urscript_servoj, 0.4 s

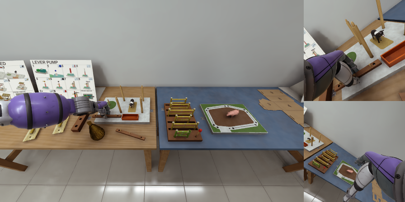R joints -4 83 91 121 102 -115 27, 274 -400 471, 0 0 -100, 100 0 0, 96, tips 15 -12 123, 21 106 124, 4 106 125, -13 107 122. L joints 105 57 -117 97 39 -38 73, 545 285 41, 0 0 -100, -100 -2 0, 13, tips 15 -29 125, 24 -58 125, 6 -57 126, -10 -40 66. Torso joints 461. Base. Head 0 45. Camera 154 0 551, 71 0 -70, 0 -100 0
servoj([-0.0671, 1.4420, 1.5820, 2.1163, 1.7802, -2.0012, 0.4644]) # right
rq_move(0) # right
set_thumb([0.015, -0.012, 0.123]) # right
set_index([0.021, 0.106, 0.124]) # right
set_middle([0.004, 0.106, 0.125]) # right
set_ring([-0.013, 0.107, 0.122]) # right
servoj([1.8395, 0.9981, -2.0341, 1.6873, 0.6778, -0.6693, 1.2810]) # left
rq_move(220) # left
set_thumb([0.015, -0.029, 0.125]) # left
set_index([0.024, -0.058, 0.125]) # left
set_middle([0.006, -0.057, 0.126]) # left
set_ring([-0.010, -0.040, 0.066]) # left
set_torso([0.461])
set_base([0.000, 0.000, 0.0000])
set_head([0.0014, 0.7799])

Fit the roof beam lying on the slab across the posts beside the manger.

servoj([-0.0652, 1.4436, 1.5842, 2.1147, 1.7817, -2.0033, 0.4650]) # right
servoj([1.9816, 1.0509, -2.0573, 1.7812, 0.8026, -0.7404, 1.1926]) # left
rq_move(255) # left
set_thumb([0.017, -0.050, 0.118]) # left
set_index([0.022, -0.049, 0.122]) # left
set_middle([0.005, -0.050, 0.122]) # left
set_ring([-0.010, -0.040, 0.061]) # left
set_base([0.000, 0.000, 0.0001])
